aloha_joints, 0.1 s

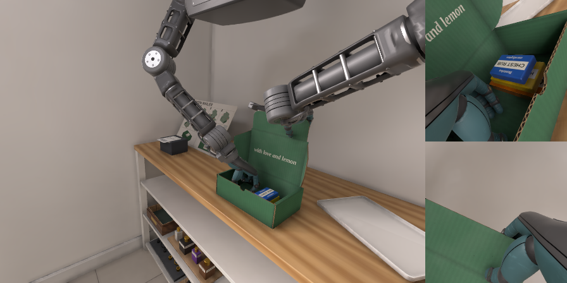R joints -38 51 -65 118 80 68 -53, 122 -136 1033, 54 22 -81, 84 -3 55, 16, tips 15 32 124, 21 63 126, 4 63 126, -12 63 122. L joints -31 13 -58 77 109 29 -107, 33 -32 797, 0 -1 -100, -81 59 0, 30, tips 12 -23 124, 23 -67 125, 6 -68 125, -10 -41 65. Torso joints 721. Base. Camera -508 -445 1185, 65 71 -29, 74 -67 3
[-0.533, 0.226, -1.010, 1.343, 1.900, 0.501, -1.864, 0.31, 0.012, -0.023, 0.124, 0.023, -0.067, 0.125, 0.006, -0.068, 0.125, -0.010, -0.041, 0.065, -0.660, 0.890, -1.137, 2.058, 1.391, 1.183, -0.931, 0.17, 0.015, 0.032, 0.124, 0.021, 0.063, 0.126, 0.004, 0.063, 0.126, -0.012, 0.063, 0.122, 0.721, 0.000, 0.000, 0.000]

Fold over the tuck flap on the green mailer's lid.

[-0.523, 0.220, -1.010, 1.313, 1.850, 0.496, -1.809, 0.31, 0.015, -0.025, 0.125, 0.023, -0.069, 0.126, 0.006, -0.069, 0.125, -0.010, -0.040, 0.064, -0.633, 0.830, -1.161, 1.921, 1.202, 1.291, -0.842, 0.21, 0.015, 0.029, 0.125, 0.021, 0.062, 0.125, 0.004, 0.063, 0.126, -0.012, 0.063, 0.122, 0.720, 0.000, 0.000, 0.000]
